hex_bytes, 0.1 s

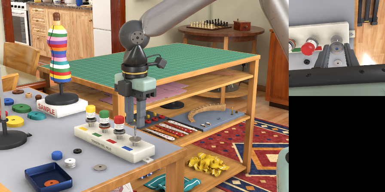R -25 364 994, 0 100 0, 69 0 -72, 31. Base. Camera 465, 0 29 96, 100 0 0

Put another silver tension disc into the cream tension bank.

8097F880E800800800FD0800800800
